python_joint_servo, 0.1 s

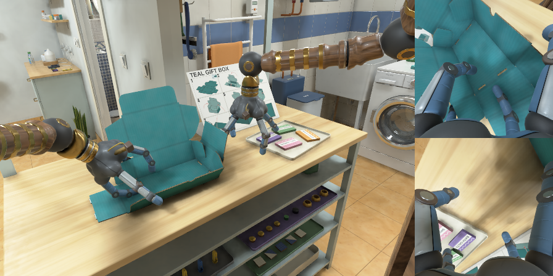R joints 65 45 -103 92 45 -81 38, 599 -287 912, 0 3 -100, 100 -5 0, 150, tips 0 -85 179, 145 0 158, 0 85 179, -146 0 158. L joints 57 47 -105 75 96 -53 7, 621 117 908, -1 -69 -73, -100 3 -1, 195, tips 0 141 158, 35 0 179, 0 -120 174, -43 1 179. Torso joints 624. Base. Camera -68 329 1377, 75 -49 -44, -57 -82 -4
right.servo_j([1.139, 0.790, -1.796, 1.608, 0.794, -1.417, 0.664])
right.gripper.move(0.150)
right.move_thumb(0.000, -0.085, 0.179)
right.move_index(0.145, 0.000, 0.158)
right.move_middle(0.000, 0.085, 0.179)
right.move_ring(-0.146, 0.000, 0.158)
left.servo_j([0.994, 0.821, -1.841, 1.317, 1.677, -0.928, 0.119])
left.gripper.move(0.195)
left.move_thumb(0.000, 0.141, 0.158)
left.move_index(0.035, 0.000, 0.179)
left.move_middle(0.000, -0.120, 0.174)
left.move_ring(-0.043, 0.001, 0.179)
torso.move(0.624)
base.move(0.000, 0.000, 0.000)

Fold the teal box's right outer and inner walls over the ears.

right.servo_j([1.182, 0.817, -1.804, 1.609, 0.809, -1.418, 0.620])
right.move_thumb(0.000, -0.085, 0.178)
right.move_index(0.149, 0.000, 0.155)
left.servo_j([0.988, 0.811, -1.832, 1.295, 1.694, -0.940, 0.093])
left.move_middle(0.000, -0.117, 0.175)
left.move_ring(-0.054, 0.002, 0.181)
